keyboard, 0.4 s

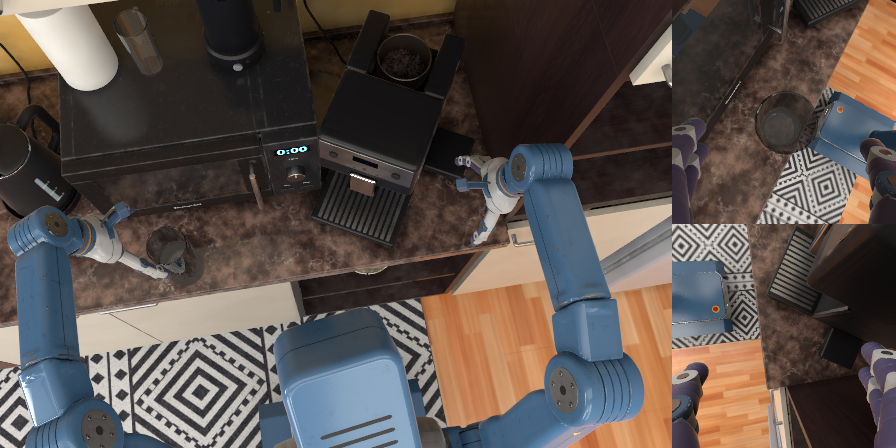R 254 1105 408, -22 96 14, -10 -17 98, 126, tips 0 -75 146, 12 74 147, -12 74 147. L -356 1158 341, 40 89 21, 58 -7 -81, 126, tips 0 75 145, 12 -74 147, -12 -74 147. Camera 1406, 0 95 31, 100 0 0

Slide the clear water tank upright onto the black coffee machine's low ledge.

L> a11 f5 s10 i4 e3 l1
